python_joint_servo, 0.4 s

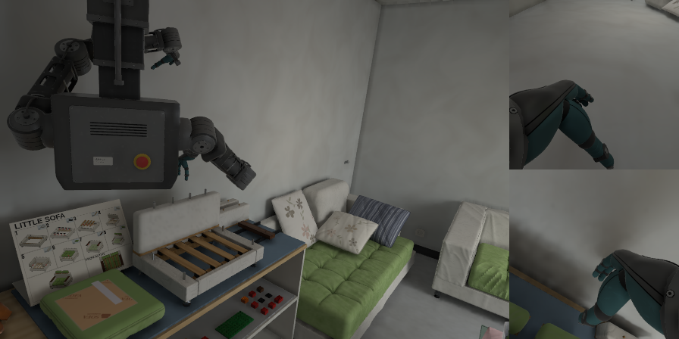R joints 35 42 -31 95 58 -69 -6, 597 -243 368, -2 2 -100, 83 56 -1, 72, tips 15 3 125, 21 90 126, 4 90 125, -12 91 122. L joints 133 -8 -84 68 57 -89 20, 529 -138 911, 67 51 -54, -71 65 -27, 96, tips 15 12 123, 21 -106 124, 4 -106 125, -13 -107 122. Torso joints 585. Base. Camera -1086 -72 864, 92 -31 -25, -30 -95 9
right.servo_j([0.614, 0.734, -0.541, 1.663, 1.013, -1.210, -0.108])
right.gripper.move(0.072)
right.move_thumb(0.015, 0.003, 0.125)
right.move_index(0.021, 0.090, 0.126)
right.move_middle(0.004, 0.090, 0.125)
right.move_ring(-0.012, 0.091, 0.122)
left.servo_j([2.326, -0.146, -1.462, 1.182, 1.001, -1.549, 0.341])
left.gripper.move(0.096)
left.move_thumb(0.015, 0.012, 0.123)
left.move_index(0.021, -0.106, 0.124)
left.move_middle(0.004, -0.106, 0.125)
left.move_ring(-0.013, -0.107, 0.122)
torso.move(0.585)
base.move(0.000, 0.000, 0.000)

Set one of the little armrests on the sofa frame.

right.servo_j([0.617, 0.732, -0.541, 1.660, 1.014, -1.211, -0.109])
left.servo_j([2.326, -0.146, -1.462, 1.180, 1.001, -1.549, 0.340])
base.move(0.058, -0.086, 0.000)
